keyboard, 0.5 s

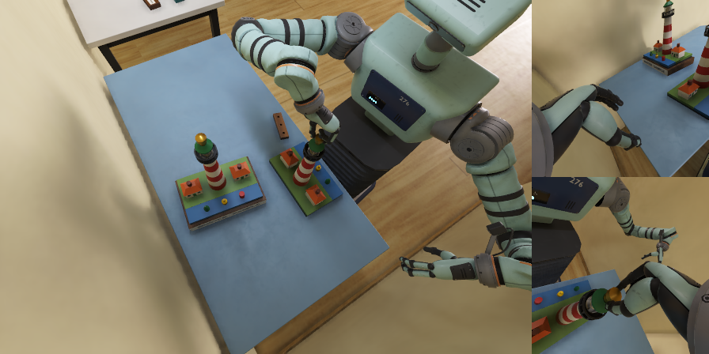R 164 518 332, 0 100 0, 86 0 -52, 12, tips 14 22 105, 13 56 106, 6 36 62. L 400 599 51, -17 90 40, 92 0 40, 59, tips 12 -4 104, 18 -76 105, 4 -75 105. Base. Camera 819, 4 92 39, 100 -5 0

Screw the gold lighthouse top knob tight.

R> w1 e50 x12 thumb 1 15 -5 index 1 -14 -6 middle 0 0 -4 L> w1
